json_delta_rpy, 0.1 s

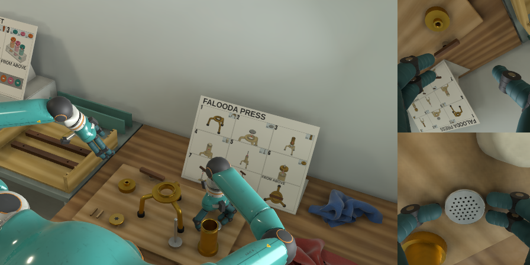R 514 -115 14, -1 0 -100, 81 -58 -1, 48, tips 0 -33 130, 12 32 130, -12 32 130. L 510 276 204, 54 -20 -81, 64 73 25, 70, tips 0 44 145, 12 -43 147, -12 -43 147. Base. Camera -485 -483 1160, 74 32 -59, 43 -90 4

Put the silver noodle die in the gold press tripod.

{"right": {"grip": 0.37, "thumb": {"thumb_x": 0.0, "thumb_y": 2.1, "thumb_z": 0.0}, "index": {"index_x": 0.0, "index_y": -1.5, "index_z": -0.1}, "middle": {"middle_x": 0.0, "middle_y": -1.5, "middle_z": -0.1}}}
